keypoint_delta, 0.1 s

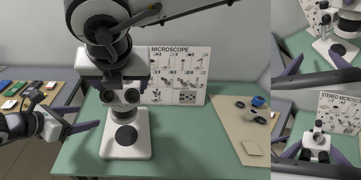R -39 248 286, 0 87 50, 100 0 -1, 104. L -188 402 305, 44 64 63, 82 0 -57, 103. Base. Camera 1245, 0 66 75, 100 0 0

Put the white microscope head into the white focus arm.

R500507498510500502490500502 L500500500 B500500500
